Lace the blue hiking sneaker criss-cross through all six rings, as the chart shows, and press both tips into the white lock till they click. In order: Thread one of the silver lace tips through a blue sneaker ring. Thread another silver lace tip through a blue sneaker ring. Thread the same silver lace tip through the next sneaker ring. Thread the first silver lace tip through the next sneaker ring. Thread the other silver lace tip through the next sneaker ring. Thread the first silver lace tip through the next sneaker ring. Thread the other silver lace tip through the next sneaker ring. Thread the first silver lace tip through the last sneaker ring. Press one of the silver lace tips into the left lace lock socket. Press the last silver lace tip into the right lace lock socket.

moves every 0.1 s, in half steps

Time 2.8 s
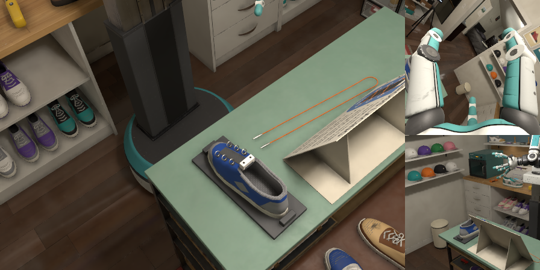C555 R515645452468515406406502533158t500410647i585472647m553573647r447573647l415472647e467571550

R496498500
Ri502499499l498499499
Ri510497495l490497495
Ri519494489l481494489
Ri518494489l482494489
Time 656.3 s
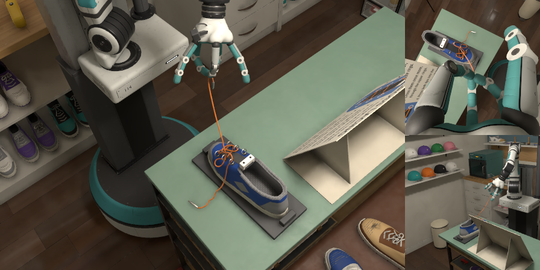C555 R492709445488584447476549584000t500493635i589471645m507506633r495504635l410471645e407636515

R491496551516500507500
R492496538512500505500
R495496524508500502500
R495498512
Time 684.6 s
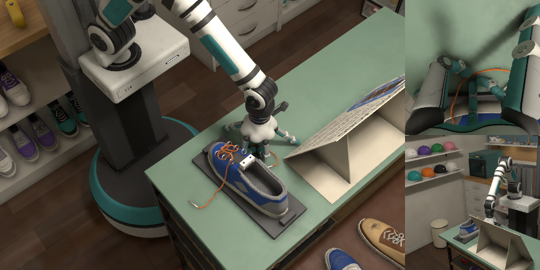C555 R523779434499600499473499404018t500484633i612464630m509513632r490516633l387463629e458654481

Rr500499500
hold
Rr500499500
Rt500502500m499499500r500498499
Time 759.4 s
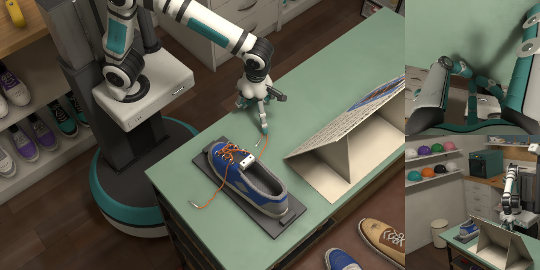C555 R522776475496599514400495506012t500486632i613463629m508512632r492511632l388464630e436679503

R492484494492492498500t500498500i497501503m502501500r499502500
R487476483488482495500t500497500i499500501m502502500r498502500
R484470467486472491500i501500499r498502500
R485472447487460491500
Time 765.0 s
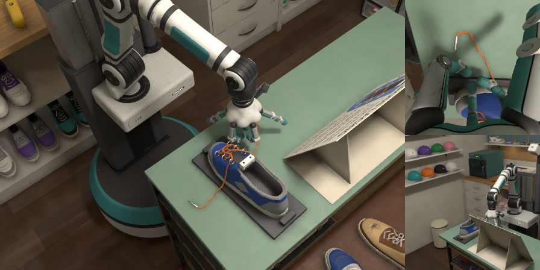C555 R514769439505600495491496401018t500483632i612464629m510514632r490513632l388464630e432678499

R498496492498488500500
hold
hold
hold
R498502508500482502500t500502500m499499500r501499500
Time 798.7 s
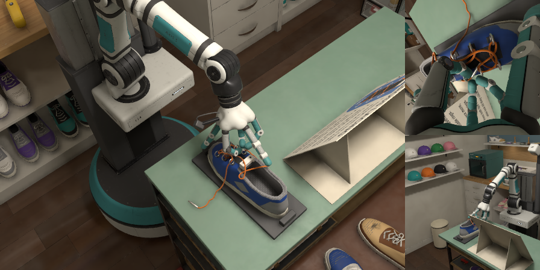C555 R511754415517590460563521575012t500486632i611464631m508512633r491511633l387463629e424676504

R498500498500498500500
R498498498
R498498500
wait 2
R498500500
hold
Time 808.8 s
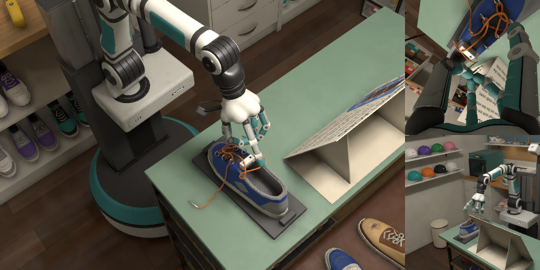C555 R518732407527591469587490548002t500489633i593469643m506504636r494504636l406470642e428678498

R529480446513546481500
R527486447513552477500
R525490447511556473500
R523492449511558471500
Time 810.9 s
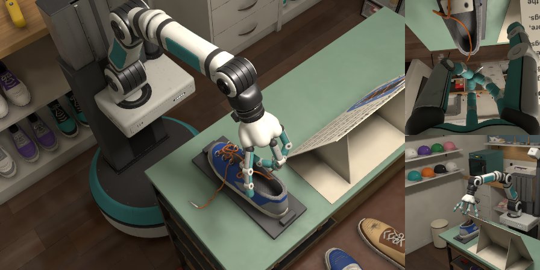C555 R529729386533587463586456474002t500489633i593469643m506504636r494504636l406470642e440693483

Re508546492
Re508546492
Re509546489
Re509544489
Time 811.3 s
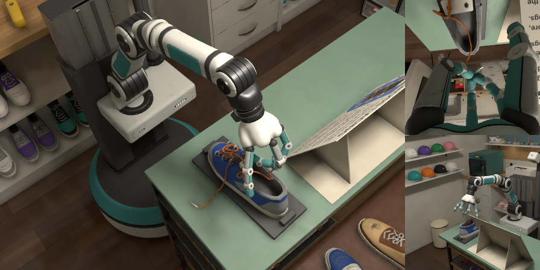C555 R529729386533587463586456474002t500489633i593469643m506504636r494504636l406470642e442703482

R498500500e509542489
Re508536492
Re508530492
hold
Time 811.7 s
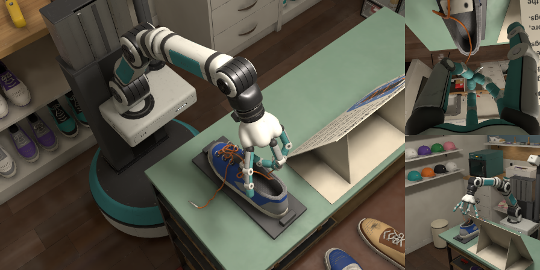C555 R529729386533587463586456474002t500489633i593469643m506504636r494504636l406470642e444711480

Re504512496
hold
hold
hold
hold
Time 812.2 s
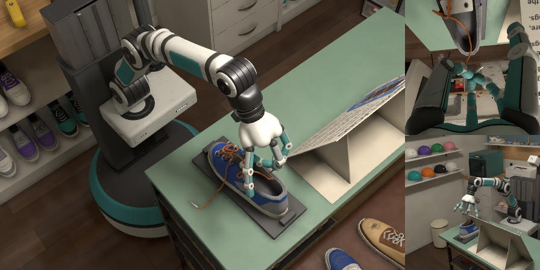C555 R529729386533587463586456474002t500489633i593469643m506504636r494504636l406470642e444712479

R494504504500502498500
R490508509500506496500
R487512513500508492500
R483518517499510490500
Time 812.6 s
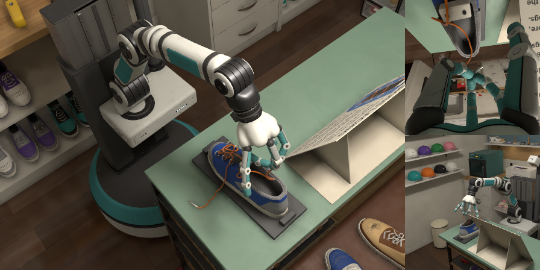C555 R528730387534586462584454472002t500489633i593469643m506504636r494504636l406470642e440709483

R479520519497512490500
R477518521497510488500
R475514523495508488500
R473510525495508488500
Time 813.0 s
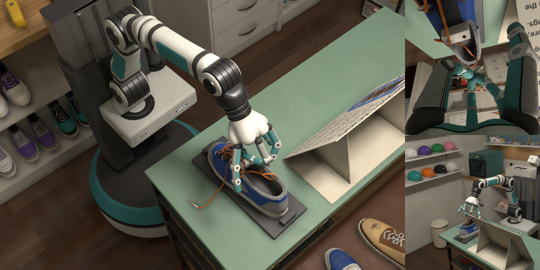C555 R523735392538581456577446466002t500489633i593469643m506504636r494504636l406470642e431704493

R473508525495508488500
R473508525493506488500
R475510525487504489500
R475510525480502493500
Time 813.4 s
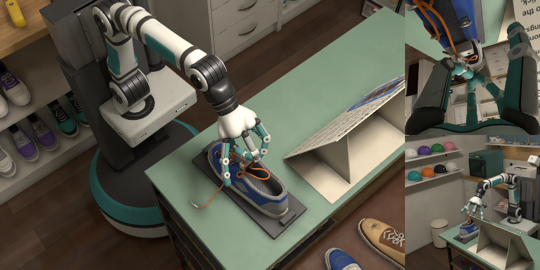C555 R518737398543575449570437466002t500489633i593469643m506504636r494504636l406470642e422701503

R475510523468498498500
R475510521458496502500
R477510521458496506500
R483508517462498506500
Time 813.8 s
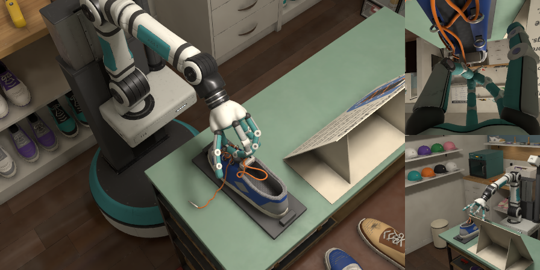C555 R513739402544558431571431487001t500489633i593469643m506504636r494504636l406470643e411700514

R485508515466498506500
R487510513470498508500
R490512509476500505500
R494514502486500503500
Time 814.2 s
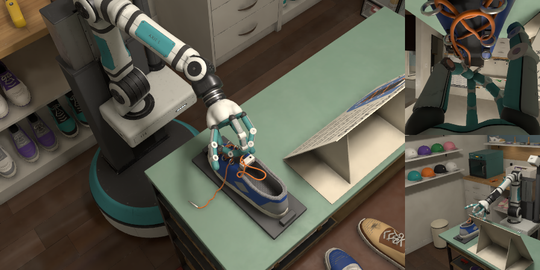C555 R511741405543543420574433503002t500489633i593469643m507504636r494504636l406470643e406701518

R498514498
R498510496
R498506496
hold
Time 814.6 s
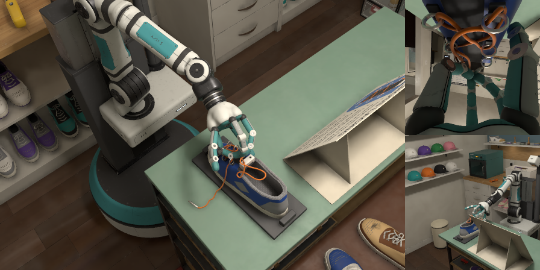C555 R511743404543542420574433505000t500490633i593469643m506505637r495504636l406470643e407701518

hold
R498500498m493496496r506497496
hold
hold
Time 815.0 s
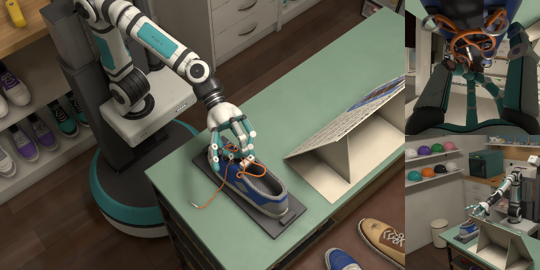C555 R511744404542542420575434505000t500491631i593469643m506503636r494503636l406470643e407701518

Rm494497496r506497497
Rt500501499i502500499r505497497l498499499
Ri504499498r505498497l496498498
Ri505499497l496498498
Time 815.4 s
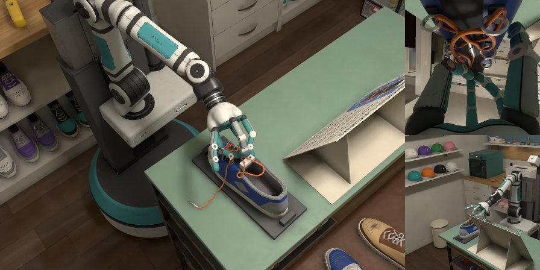C555 R511744404542542420575434505000t500491632i595469642m506503636r494503636l405469642e407701518

Rr506497497
Rt500502499i501500499
Ri499500501r506497496l501501501
Ri497501502l503501502
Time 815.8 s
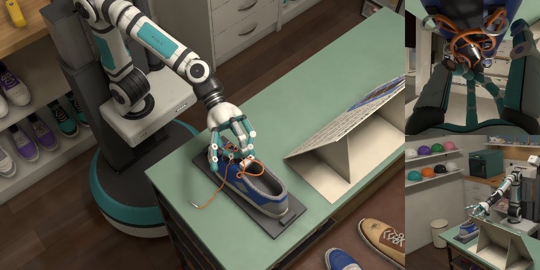C555 R511744404542542420575434505000t500491632i598468641m506503636r494502636l402468641e407701518

Rm493496495
Rt500502498i497501501r506497496
Ri498501501
Rl501500500
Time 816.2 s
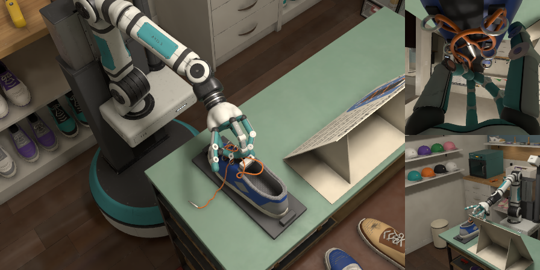C555 R511744404542542420575434505000t500491632i594469643m506503636r494502636l405469642e407701518

hold
Rl501501500
hold
hold
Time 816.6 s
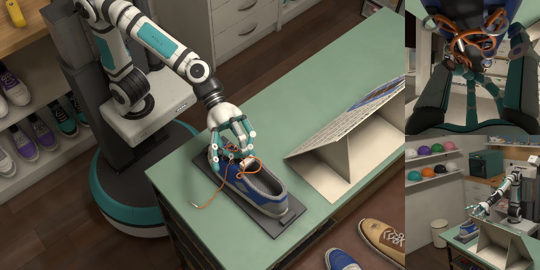C555 R511744404542542420575434505000t500491632i594470643m506503636r494502636l406470643e407701518

hold
hold
hold
hold
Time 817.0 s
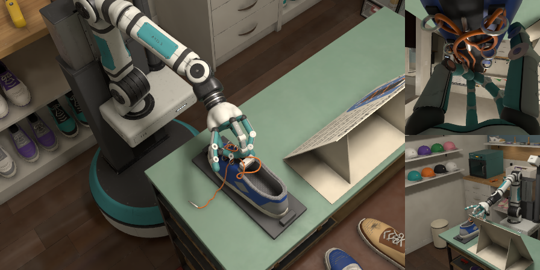C555 R511744404542542420575434505000t500491632i594470643m506503636r494502636l406470643e407701518

hold
hold
hold
hold
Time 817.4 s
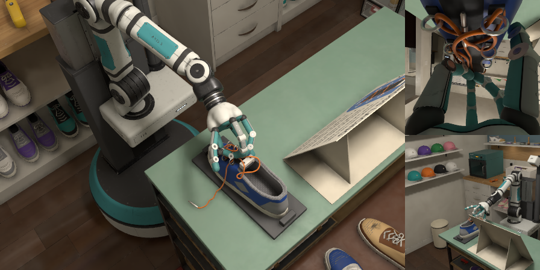C555 R511744404542542420575434505000t500491632i594470643m506503636r494502636l406470643e407701518

hold
hold
hold
hold
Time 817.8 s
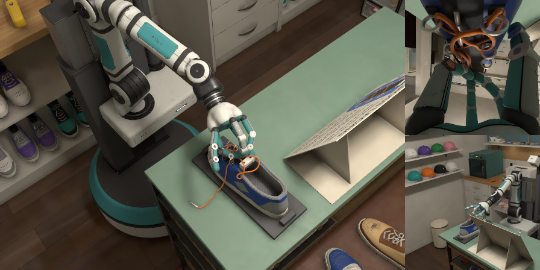C555 R511744404542542420575434505000t500491632i594470643m506503636r494502636l406470643e407701518

hold
hold
hold
R498494498
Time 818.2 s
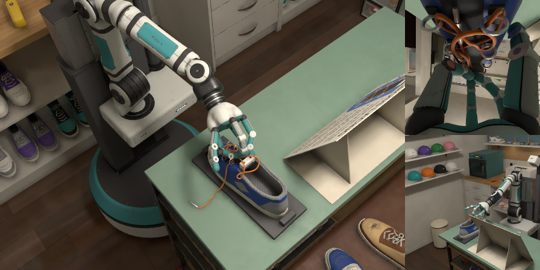C555 R511744404542542420575434505000t500491632i594470643m506503636r494502636l406470643e407701518

R498482498e500484500
R498466498t500502499m494497496l500499500e500466500
R498452500i501500499l499499500e498458500
R498448500t500503498e498460502
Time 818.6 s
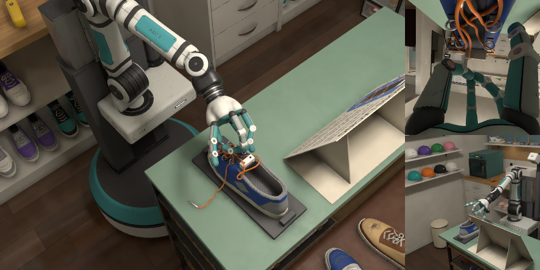C555 R511736404542542420575433505000t500491632i594470643m506503636r494502636l405469642e407695518

R498454500i500499500l501500500e498460502
R498458500i500500501e500460500
R498458500i499500501e500460500
R498458500e500460500
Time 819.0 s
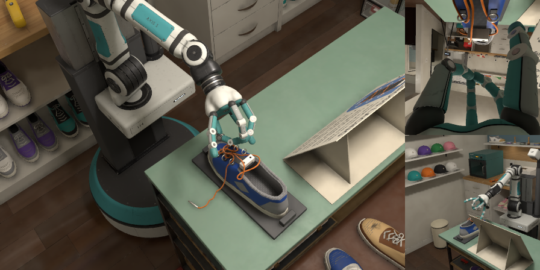C555 R511727404542542420575434505000t500491632i594469643m506503636r494502636l407469643e406686518

R498458498t500501499i501500499m495498497r505498497l498500499e500460500
R498462498i504499497r504498497l495499498e500460500
R498472500i506498497l494498497e502460500
R498486500i505498497m496498497l495498497e502474500
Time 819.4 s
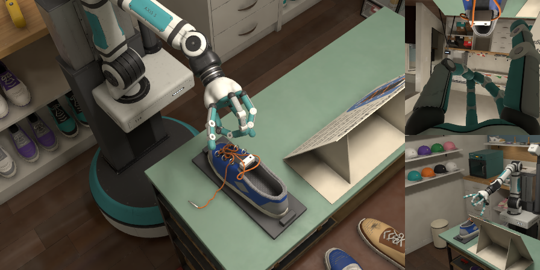C555 R511719404543542420574433505000t500490632i599468640m506503636r494502636l402468640e407677518

Ri504499498l497499498
Rr504498497
Rl498500499
Ri501500499m496498497r503498497
R498498500500500498500i501499499m497498497
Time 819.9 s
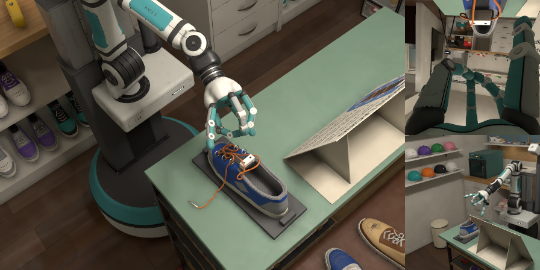C555 R511719404542542420575433505000t500490632i601467639m506503636r494502636l399467638e407676518

R498500500508504494500t500500499i503499497m499500497r501500497l497499498
R498504500519510487500t500498500i508497494m503505498r497505498l493497494
R498508500533518476500t500496501i510497492m505508497r494510500l490496492
R500510500546526466500t500496501i509497493r495508499l491497493
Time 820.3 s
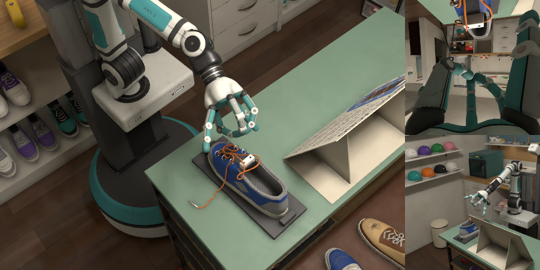C555 R511720404541548423567426489006t500489632i609465633m509506634r492506634l393465634e408676517

R500512502554534463500m502506499r498505499
R500512502556538463500m500503500
R502514502554540465500r501501499
R502514502552544467500m499500500r501501500
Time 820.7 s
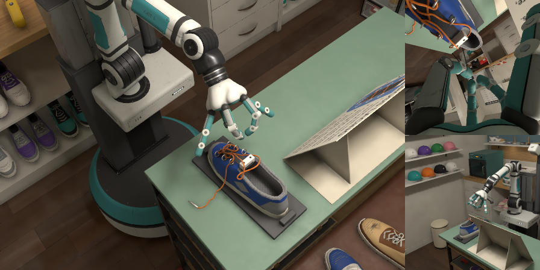C555 R512724405537567436535426443014t500486632i613463629m510511633r490511633l387464629e413676513

R500512502551546471500m499500500
R500510500549546475500r501500500
R500512500549548477500m499500500r501500500
R500514500549552479500m499500500
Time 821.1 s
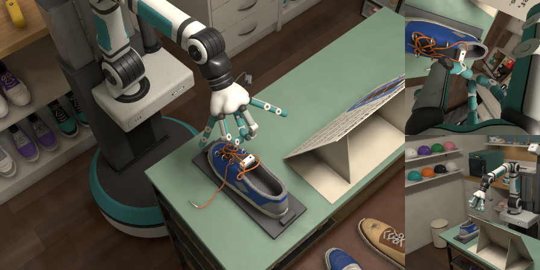C555 R512727406532580450500447415013t500486632i613463629m509511633r491512633l387464630e419676507

R500514500547554484500r501500500
R500514500543554488500
R500510502534542490500
R500504502522528495500
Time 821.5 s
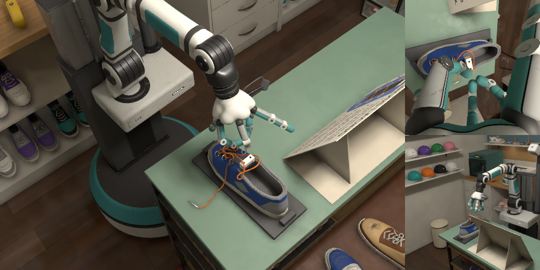C555 R513731407526592469456482412013t500486632i613463629m509511633r492512633l387464630e426677500

R496500500512514497500
hold
R496498500500500500500
hold
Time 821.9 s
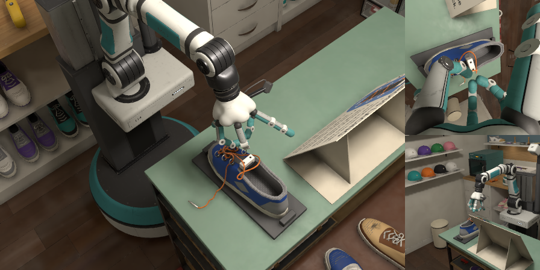C555 R512731407525593472450488414013t500486632i613463629m509511633r492512633l387464630e427678498

hold
hold
R500504502496504504500
R506512506492510508500
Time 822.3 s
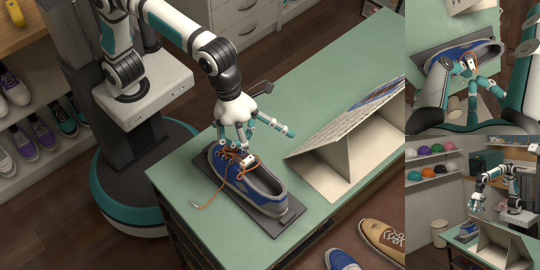C555 R513732407522593470449485416013t500486632i613463629m509511633r492512633l387464630e427678498

R515524511489518515500
R521532515483524521500
R525536517479528521500
R523536515479528521500
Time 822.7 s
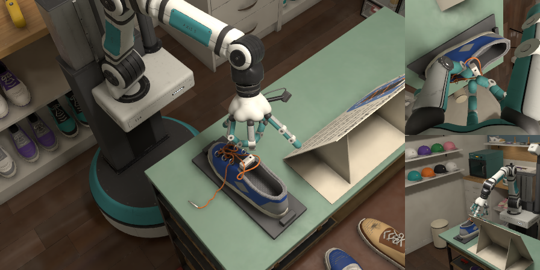C555 R517739409504591458439469427013t500486632i613463629m509511633r492512633l387464630e433679497

R517532511483522517500
R512528503487516513500
R504524496492508506500
R498520492496502502500
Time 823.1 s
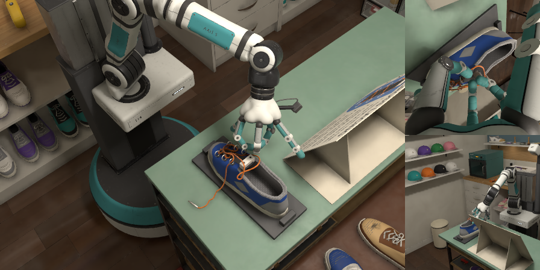C555 R520746410489585449434455439013t500486632i613463629m509511633r492512633l387464630e441681495

R494512492
R496506496500500500500
R498502498
hold
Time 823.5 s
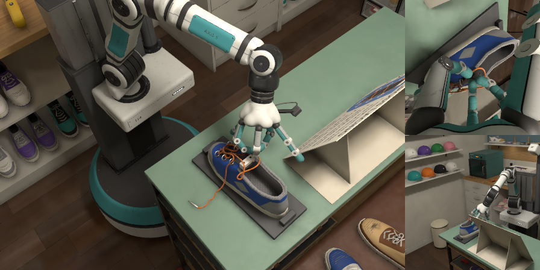C555 R520748409488585449434455440013t500486632i613463629m509511633r492512633l387464630e441682495

hold
R496498500
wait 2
R498500500496504504500
R500502502490510509500
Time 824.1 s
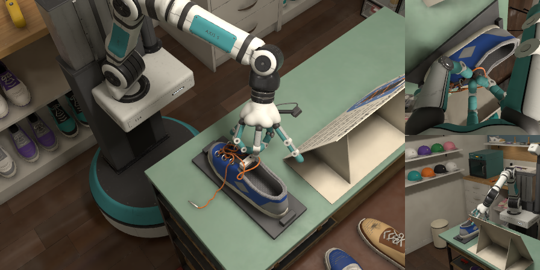C555 R519748409485584447434452442013t500486632i613463629m509511633r492512633l387464630e442682495

R504506502481516515500
R504508500475518519500
R502512498481514515500
R498510494488508507500
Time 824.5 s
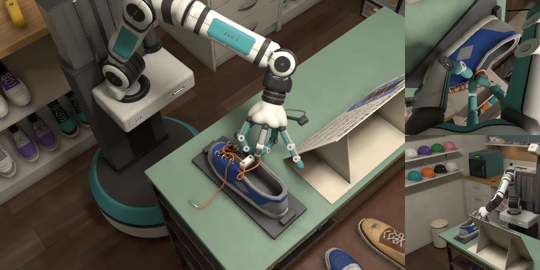C555 R520750408471574439435438456012t500486632i613463629m509511633r492512633l387464630e449685493

R494506494494504502500
R494504496
hold
Rt500501500m499499500r501499500
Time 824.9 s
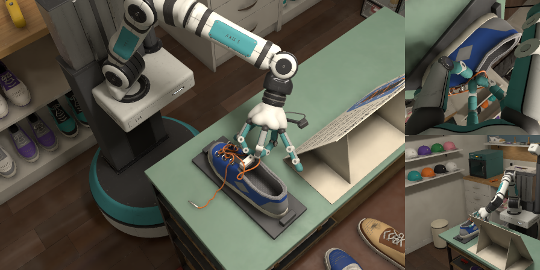C555 R520751407469572438435436459012t500486632i613463629m509511632r492512633l387464630e450686493

Rt500505500m497497500r503496500
hold
Rt500505500m497497500r503496500
Rt500505500m497497500r503496500
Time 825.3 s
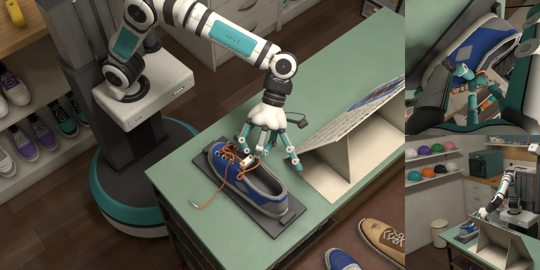C555 R520751407469572438435436459003t500492632i613463629m507508633r494508633l387464630e450686493

Rt500505500m496496500r504495500
Rt500505500m495496501r504495501
Rt500505500m495495501r505494501
Rt500506499m494494499r506494499
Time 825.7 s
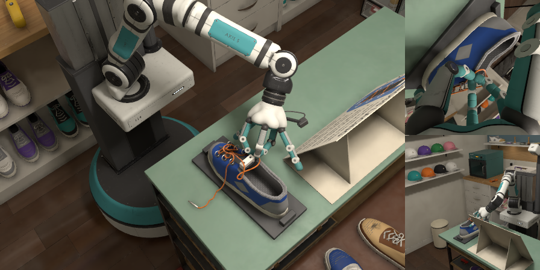C555 R520750408469572437435436459000t500494636i613463629m506505636r494506636l387464630e450686493

Rt500502497m497498498r506493497
Rt500505495i499500501m495496496r505496496
Rt500507493i496501503m493494495r506494495l503501502
Ri494502505m493494495r506494495l506502506
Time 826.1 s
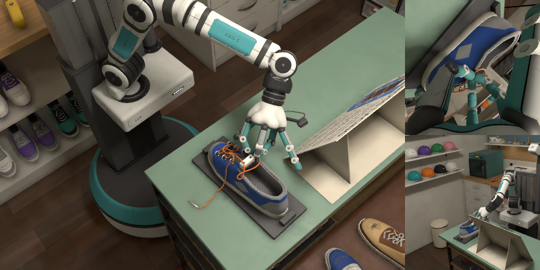C555 R520750408469572438435436459000t500494635i610464631m506504637r495505636l390464632e450686493

Ri494502505l508503507
Ri494502505l507502505
Ri494502505l506502504
Ri494502505l505501504
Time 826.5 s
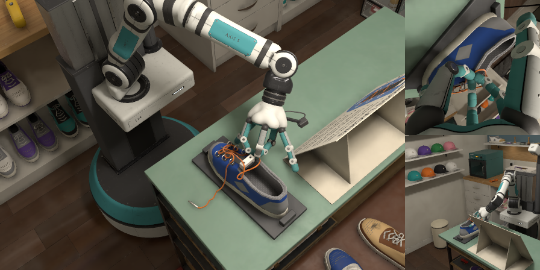C555 R520750408469572438435436459000t500494635i603466637m506504637r495505636l399467639e450686493

Ri494502504l507502504
Ri494502504l506502504
Rl504501502
Ri495502503l504501502
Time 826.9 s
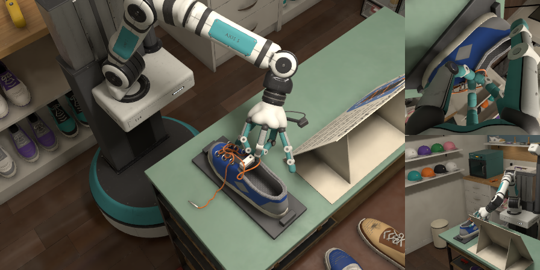C555 R520750408469572438435436459000t500494635i597468641m506504637r495505636l405469642e450686493

hold
Rl503501502
Ri497501501l503501501
hold
Ri498501501
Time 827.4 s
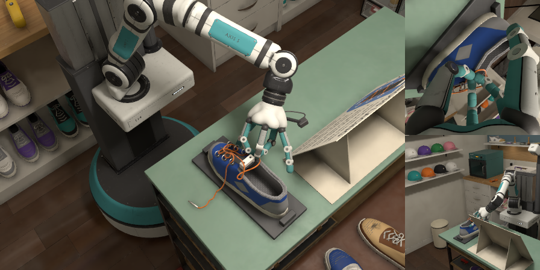C555 R520750408469572438435436459000t500494635i592470644m506504637r495505636l410470644e450686493

R498502500t500506494i502499499m495496495r505496496l496499498
R500496504t500499496i511496493m498501496r501501497l487496492
R501486510506494500500t500493497i516495489m502506497r498506497l485495491
R497474514510486499500t500492498i516495489m502507497r497507497l487496491
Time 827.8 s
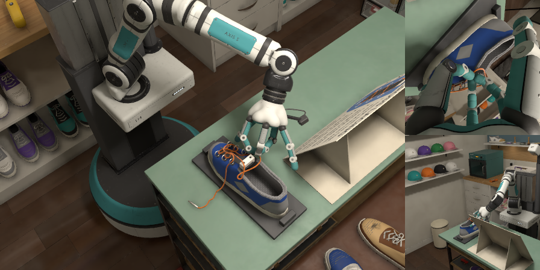C555 R520749409471574439436437455004t500490632i603466637m507507634r494507633l397466637e450685493

R487468511518476499500i511497492m502506498r497506499l489497492
R478468503528462499500i507498494l492497493
R474470497530454496500
R474470497528454495500
